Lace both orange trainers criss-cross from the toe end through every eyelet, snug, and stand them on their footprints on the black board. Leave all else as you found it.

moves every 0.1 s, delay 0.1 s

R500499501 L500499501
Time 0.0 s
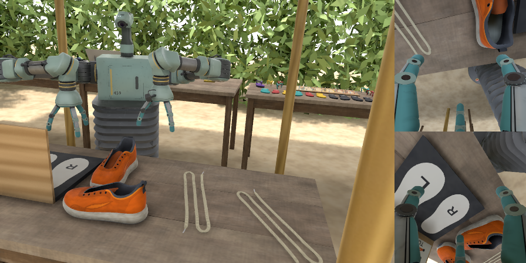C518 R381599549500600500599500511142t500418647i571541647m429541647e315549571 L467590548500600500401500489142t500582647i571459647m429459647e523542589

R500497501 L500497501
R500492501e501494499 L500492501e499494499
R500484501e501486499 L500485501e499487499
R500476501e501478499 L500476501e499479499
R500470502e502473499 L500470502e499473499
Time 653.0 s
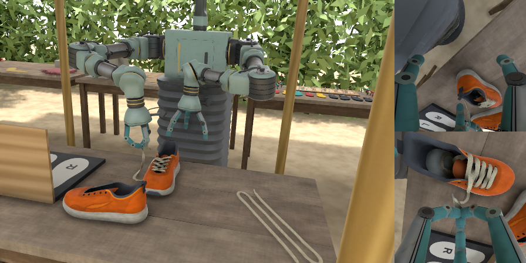C518 R454604518511599501459506409000t500493634i506504635m494504635e393531560 L493601555494600496590504456142t500582646i571459647m429459647e554543518

hold
hold
hold
hold
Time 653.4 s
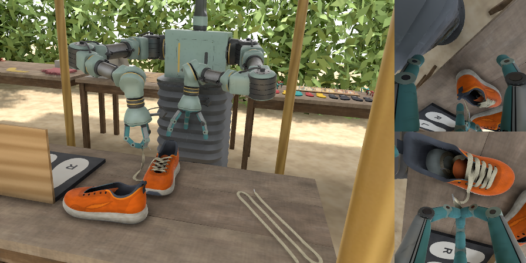C518 R454604518511599501459506409000t500493634i506504635m494504635e393531560 L493601554494600496590504456142t500582646i571459647m429459647e554543518

hold
R503498497499486499500
R505498494499472498500
R507498491499461497500
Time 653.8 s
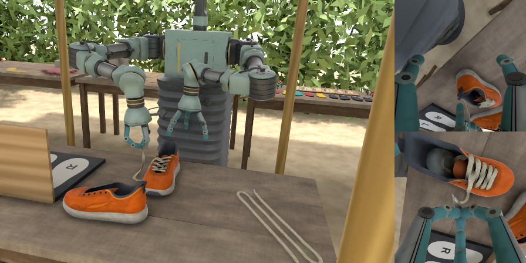C518 R454604518511599502466505406000t500493634i506504635m494504635e393531560 L493601554494600496590504456142t500582646i571459647m429459647e554543518

R508498491499459497500
R509497492499458496500
R510498494498458495500
R511498495498458495500
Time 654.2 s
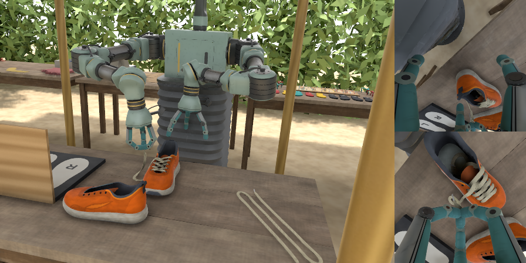C518 R456604515513599507513505401000t500493634i506504635m494504635e397535558 L493601554494600496590504456142t500582646i571459647m429459647e554543518

R511498496497458494500
R511497498497458494500
R511497500497458493500
R511497502497458493500
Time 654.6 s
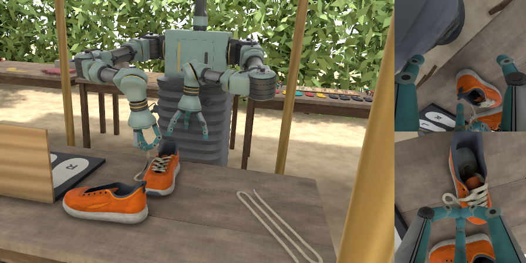C518 R460603513516598511559499419000t500493634i506504635m494504635e400539556 L493601554494600496590504456142t500582646i571459647m429459647e554543518

R511497503497458492500
R510497504497459492500e511517498
R510497505497459491500e510517499
R509497507496459491500
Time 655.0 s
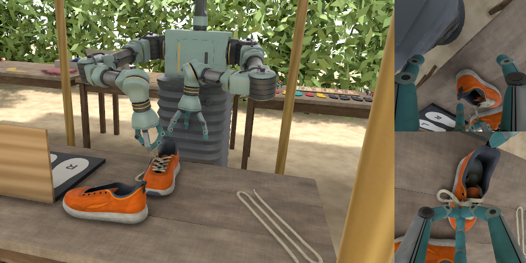C518 R463603514518597516589490456000t500493634i506504635m494504635e403543555 L493601554494600496590504456142t500582646i571459647m429459647e554543518

R508497508496459490500
R507496509495459490500
R506496509495459489500
R505496510495459488500
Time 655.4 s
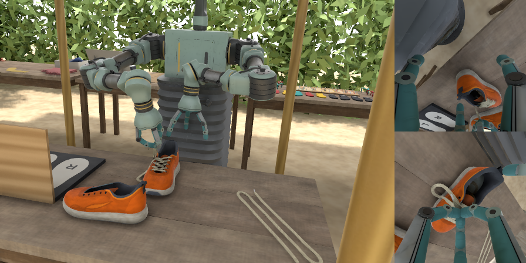C518 R466602516521596521598478503000t500493634i506504635m494504635e405548555 L493601554494600496590504456142t500582646i571459647m429459647e554543518

R503497510495460488500
R502497511495460488500
R501497511494460487500
R500497511494460487500
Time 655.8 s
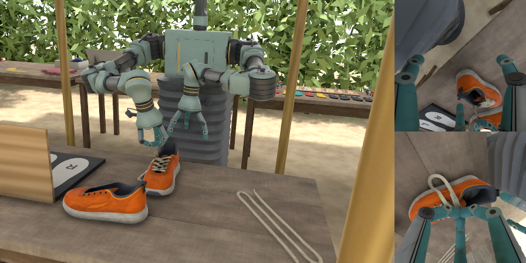C518 R467601519523594525581467548000t500493634i506504635m494504635e406552556 L493601554494600496590504456142t500582646i571459647m429459647e554543518

R498497511494460486500e503517505
R496498510494461486500
R496498509494461485500
R495499508493461485500
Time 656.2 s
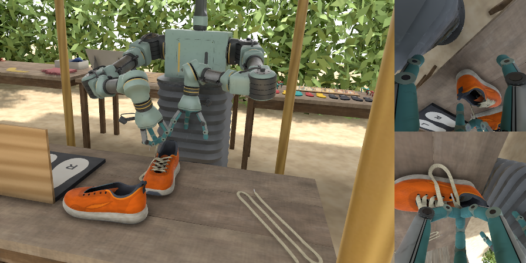C518 R467601523526592530545461581000t500493634i506504635m494504635e406557558 L493601554494600496590504456142t500582646i571459647m429459647e554543518

R494500508493461484500
R493500507493461484500
R492501506493462483500
R492502504492462483500e501507503
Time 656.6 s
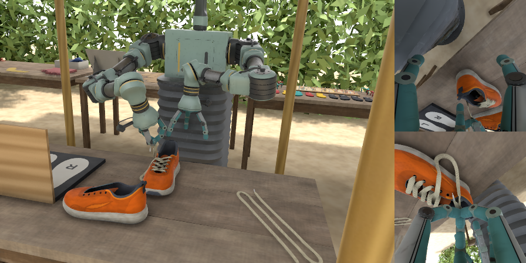C518 R465601525528590534497465594000t500493634i506504635m494504635e406561560 L493601554494600496590504456142t500582646i571459647m429459647e554543518

R492504503492463482500e499504503
R492504501492463482500e498499501
R492505500492463481500e500501501
R492505499491463481500e502501499
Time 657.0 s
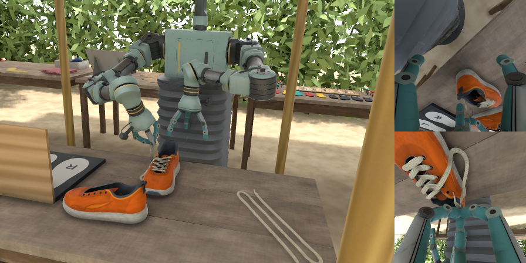C518 R462603526530587539451479585000t500493634i506504635m494504635e406563561 L493601554494600496590504456142t500582646i571459647m429459647e554543518

R492506498491463480500e504504500
R493507497490464480500e506503498
R495508496491466480500e509505498
R497505497493475486500
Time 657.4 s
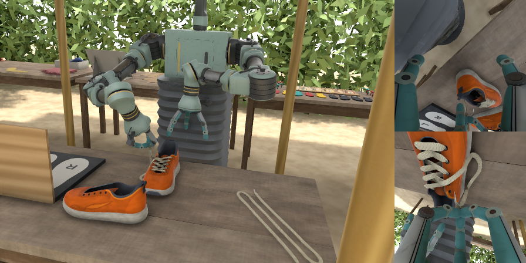C518 R459605525533584543418503558000t500493634i506504635m494504635e406564561 L493601554494600496590504456142t500582646i571459647m429459647e554543518

R499503499
hold
hold
hold
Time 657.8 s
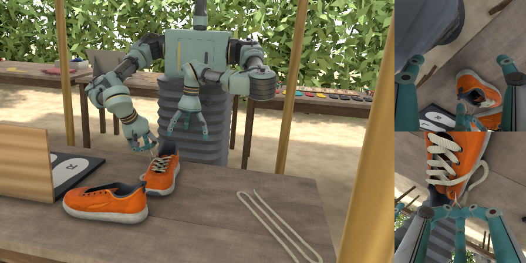C518 R459607524533583544410513543000t500493634i506504635m494504635e408565561 L493601554494600496590504456142t500582646i571459647m429459647e554543518

R503497505
R506496508
R506496508
hold
hold
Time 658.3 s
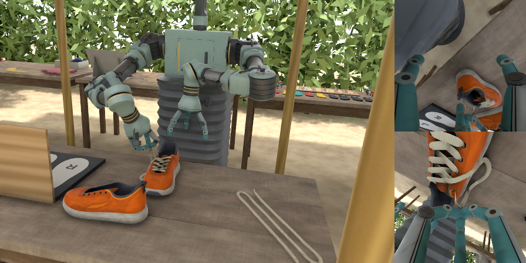C518 R460606526533583544411513543000t500493634i506504635m494504635e407565562 L493601554494600496590504456142t500582646i571459647m429459647e554543518

hold
hold
R502497501503506503500
R504496502505513507500
R506495502507518510500
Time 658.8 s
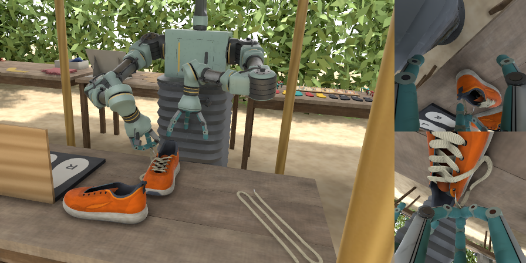C518 R460606526533583545412511546000t500493634i506504635m494504635e407565562 L493601554494600496590504456142t500582646i571459647m429459647e554543518

R507495502507519511500
R507495502508519511500
R507495501508520510500
R507496500508520510500
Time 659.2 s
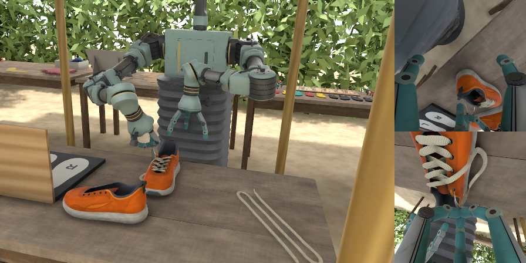C518 R463604526533583545424495564000t500493634i506504635m494504635e407562560 L493601554494600496590504456142t500582646i571459647m429459647e554543518

R507496500508519510500
R507496499508519511500
R508497499508519511500
R508497499508519511500
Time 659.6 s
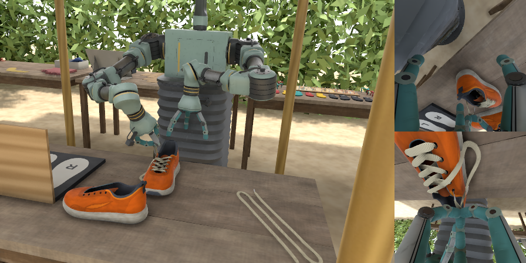C518 R465604526533583545442480579000t500493634i506504635m494504635e407559559 L493601554494600496590504456142t500582646i571459647m429459647e554543518

R507497498507519511500
R507497498507519511500
R506497497507519511500
R507498497508519511500
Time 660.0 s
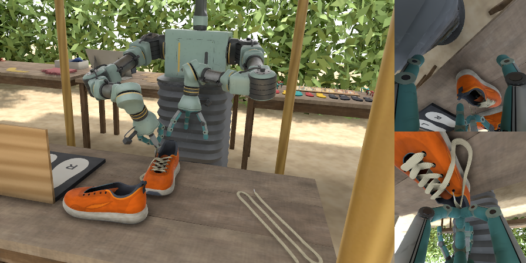C518 R467603525533583546464466587000t500493634i506504635m494504635e408555557 L493601554494600496590504456142t500582646i571459647m429459647e554543518

R506498497508519511500
R506499497508519511500
R506499496508519511500
R506499496507519511500
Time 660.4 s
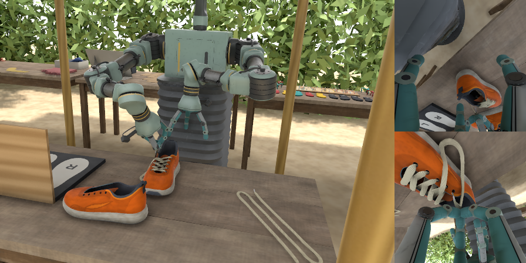C518 R469603523533582546489455588000t500493634i506504635m494504635e410552555 L493601554494600496590504456142t500582646i571459647m429459647e554543518

R505499495507519511500
R505500496507519511500
R504500495508519511500
R504501495508519511500
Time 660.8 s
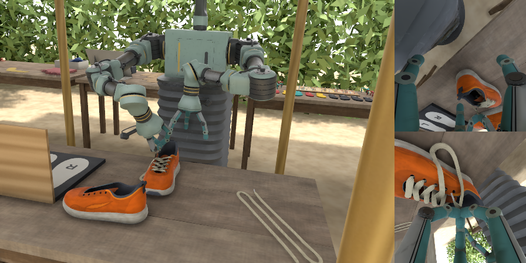C518 R471603521532582547515447583000t500493634i506504635m494504635e412549553 L493601554494600496590504456142t500582646i571459647m429459647e554543518

R503501495508519511500
R503501494507519511500
R503501495507519511500
R503502495507519511500
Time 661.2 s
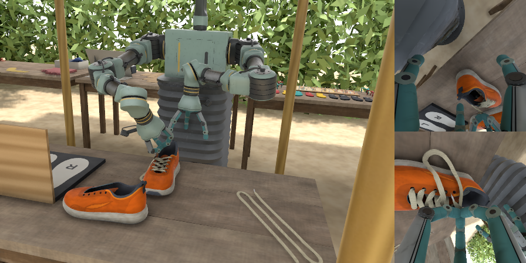C518 R472604519533582547539443572000t500493634i506504635m494504635e414547551 L493601554494600496590504456142t500582646i571459647m429459647e554543518

R502502495508519511500
R501502494508519512500
R501502494508519512500
R500502495507519512500
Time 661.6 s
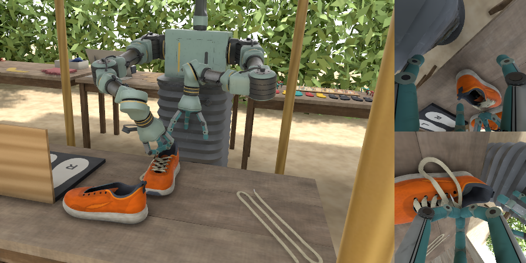C518 R472605517532582548561443555000t500493634i506504635m494504635e417545549 L493601554494600496590504456142t500582646i571459647m429459647e554543518

R500502495507519511500
R499502495507519511500
R499503495507519511500e512505497
R498503495508519512500e513508499
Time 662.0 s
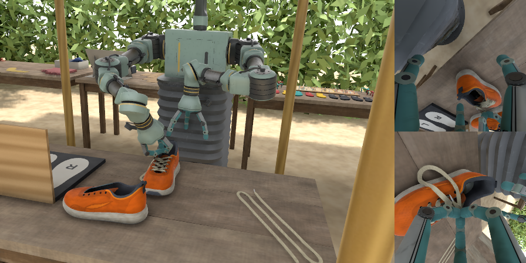C518 R472606515532581548579448534000t500493634i506504635m494504635e420543548 L493601554494600496590504456142t500582646i571459647m429459647e554543518

R498504496508519511500e513511498
R497503496508519512500e513509498
R497504497507519512500e511510499
R497503497507518512500e512508499
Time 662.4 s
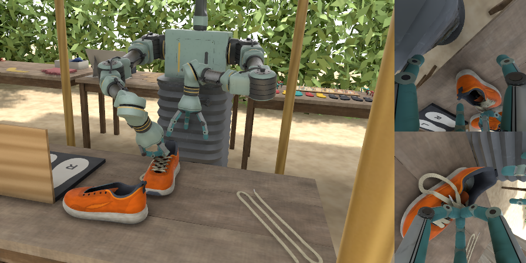C518 R471608513532581549590458511000t500493634i506504635m494504635e423545547 L493601554494600496590504456142t500582646i571459647m429459647e554543518

R496503497507518511500
R496503497508519511500
R495503498508519512500e512504498
R495502498507519512500e510507499
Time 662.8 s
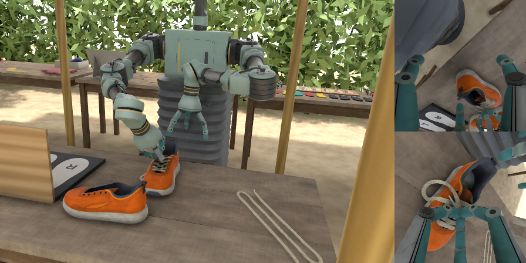C518 R470609511532581549595470487000t500493634i506504635m494504635e425547547 L493601554494600496590504456142t500582646i571459647m429459647e554543518

R495503499507518512500e510508500
R494503499507519512500e509507500
R494503499508519512500
R494502500508519512500
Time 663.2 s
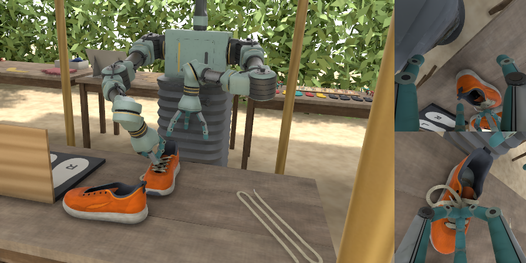C518 R468611510532581549592486464000t500493634i506504635m494504635e427549547 L493601554494600496590504456142t500582646i571459647m429459647e554543518

R494502501507517511500e509504499
R496501501504512508500
hold
R499499502501502501500
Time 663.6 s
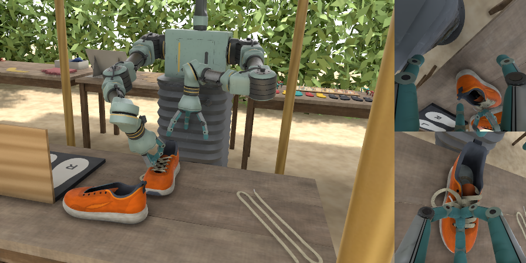C518 R466612509532581550585499447000t500493634i506504635m494504635e428550547 L493601554493600496590504456142t500582646i571459647m429459647e554543518

hold
hold
hold
hold
hold
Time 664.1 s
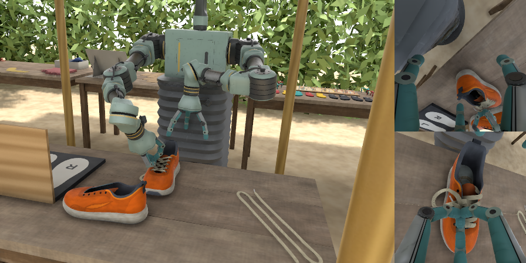C518 R466612509532580550584500446000t500493634i506504635m494504635e429550547 L493601554494600496590504456142t500582646i571459647m429459647e554543518

R500498503
R500498504
hold
hold
hold
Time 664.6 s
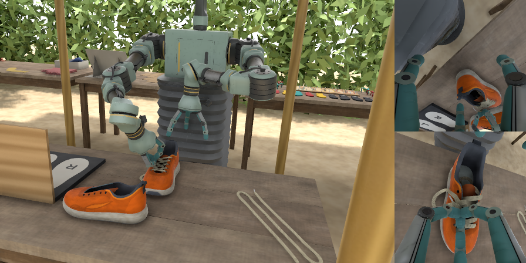C518 R466612510532580550584500446000t500493634i506504635m494504635e428550547 L493601554494600496590504456142t500582646i571459647m429459647e554543518

R498499502502506504500
R496500502505512508500
R494501502507517511500
R493501502507519512500e503503500
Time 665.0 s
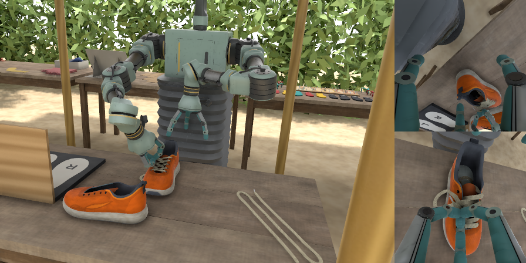C518 R465612510532580550580506440000t500493634i506504635m494504635e428550547 L493601554494600496590504456142t500582646i571459647m429459647e554543518

R493501503507519512500
R493501503507519512500
R493501504508519512500
R493500504508519512500
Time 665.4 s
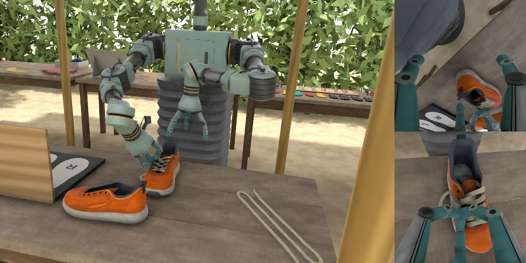C518 R463613510532580550563522425000t500493634i506504635m494504635e427551548 L493601554494600496590504456142t500582646i571459647m429459647e554543518

R493500505508519512500e500502501
R493499505507518512500
R493499505507518512500
R493499506507518512500
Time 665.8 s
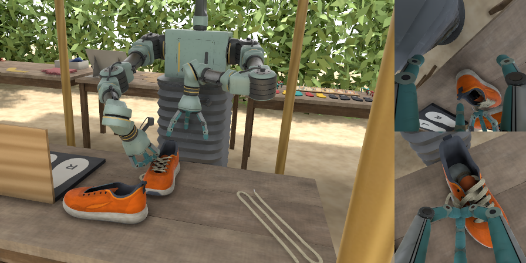C518 R461614511532580551541537417000t500493634i506504635m494504635e425551548 L493601554493600496590504456142t500582646i571459647m429459647e554543518

R494498506507519512500
R494498506508519512500
R495498506508519512500
R495498507508518512500e497502502
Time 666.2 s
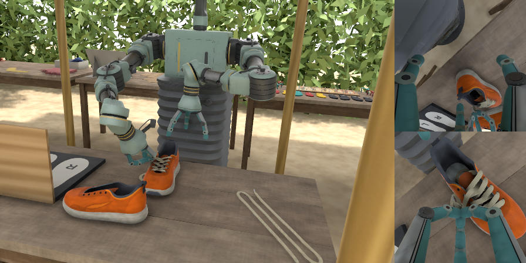C518 R458614512532580551516549414000t500493634i506504635m494504635e422550549 L493601554494600496590504456142t500582646i571459647m429459647e554543518

R495498507507518512500e495503502
R495497508507518512500
R496497508507518512500
R496496508508518512500
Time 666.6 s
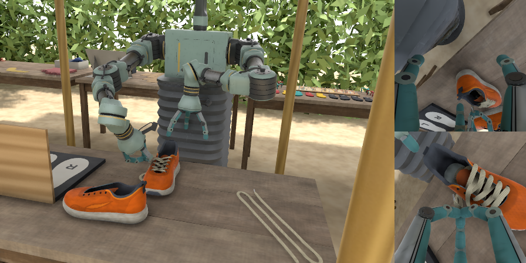C518 R457613514532579552490557418000t500493634i506504635m494504635e419550550 L493601554494600496590504456142t500582646i571459647m429459647e554543518

R497496508508518512500
R497496507508519513500
R498495508507519513500
R497496508507518513500
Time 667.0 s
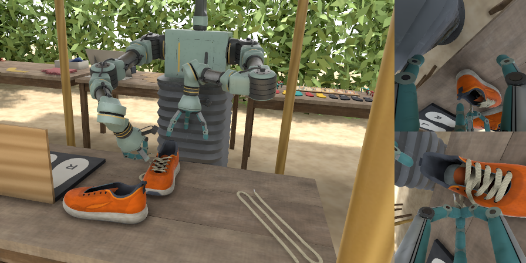C518 R456613516532579552465561429000t500493634i506504635m494504635e416548551 L493601554494600496590504456142t500582646i571459647m429459647e554543518

R498495508507518512500
R499495508507518512500
R500495508508519512500
R500495508508518512500e497500502
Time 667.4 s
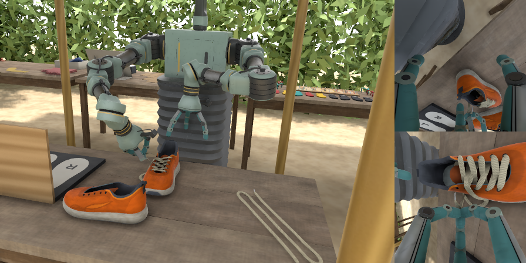C518 R455611519532579552443560444000t500493634i506504635m494504635e412545551 L493601554494600496590504456142t500582646i571459647m429459647e554543518

R501494508508518512500
R501494508507518513500
R501494507507518513500
R501494507507518513500
